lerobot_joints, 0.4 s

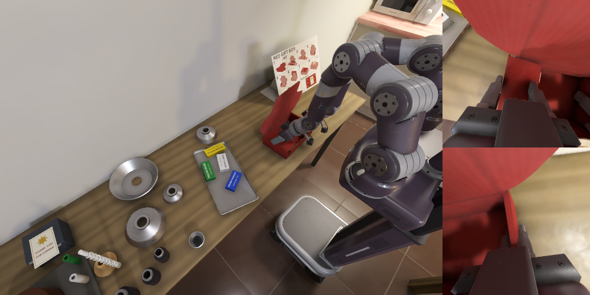R joints -14 41 45 97 9 -33 1, 442 -116 25, 49 3 -87, 6 -100 0, 14. L joints -21 30 42 107 27 -29 -1, 430 98 89, 49 4 -87, 8 -100 0, 57. Torso joints 776. Base. Camera 128 723 844, 46 -40 -79, -66 -75 -1
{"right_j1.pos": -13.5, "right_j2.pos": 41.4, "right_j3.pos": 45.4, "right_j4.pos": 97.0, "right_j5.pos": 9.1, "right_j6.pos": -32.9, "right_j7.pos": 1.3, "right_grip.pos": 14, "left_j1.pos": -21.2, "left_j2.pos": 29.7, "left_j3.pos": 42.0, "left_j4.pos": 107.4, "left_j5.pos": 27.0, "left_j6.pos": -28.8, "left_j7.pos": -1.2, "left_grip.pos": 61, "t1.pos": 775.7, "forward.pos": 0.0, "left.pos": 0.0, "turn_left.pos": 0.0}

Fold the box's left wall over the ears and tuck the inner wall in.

{"right_j1.pos": -13.4, "right_j2.pos": 42.4, "right_j3.pos": 46.1, "right_j4.pos": 96.3, "right_j5.pos": 8.1, "right_j6.pos": -34.8, "right_j7.pos": 1.8, "right_grip.pos": 10, "left_j1.pos": -20.9, "left_j2.pos": 30.7, "left_j3.pos": 42.8, "left_j4.pos": 106.3, "left_j5.pos": 25.0, "left_j6.pos": -29.3, "left_j7.pos": -0.5, "left_grip.pos": 34, "t1.pos": 774.9, "forward.pos": 0.0, "left.pos": -0.1, "turn_left.pos": 0.0}
